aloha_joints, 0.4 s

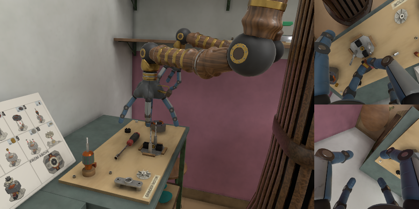R joints -10 -14 27 115 3 -78 -92, 524 -427 245, 39 -16 -91, 24 97 -7, 104, tips 0 -62 179, 62 0 179, 0 62 179, -62 0 179. L joints -6 3 -30 90 1 -93 -40, 475 -29 143, 0 1 -100, -24 97 1, 9, tips 0 14 178, 116 0 177, 0 -14 179, -116 0 177. Torso joints 777. Base. Camera 200 815 471, 26 -93 -27, -96 -29 4
[-0.105, 0.053, -0.526, 1.569, 0.021, -1.617, -0.695, 0.04, 0.000, 0.014, 0.178, 0.116, 0.000, 0.177, 0.000, -0.014, 0.179, -0.116, 0.000, 0.177, -0.180, -0.239, 0.470, 2.010, 0.051, -1.362, -1.598, 0.53, 0.000, -0.062, 0.179, 0.062, 0.000, 0.179, 0.000, 0.062, 0.179, -0.062, 0.000, 0.179, 0.777, 0.000, 0.000, 0.000]

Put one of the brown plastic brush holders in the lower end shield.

[-0.122, 0.105, -0.548, 1.375, 0.048, -1.458, -0.895, 0.00, 0.000, 0.005, 0.173, 0.115, 0.000, 0.177, 0.000, -0.001, 0.171, -0.115, 0.000, 0.177, -0.179, -0.240, 0.470, 2.011, 0.052, -1.363, -1.599, 0.53, 0.000, -0.061, 0.179, 0.062, 0.000, 0.179, 0.000, 0.062, 0.179, -0.062, 0.000, 0.179, 0.777, 0.000, 0.000, 0.000]
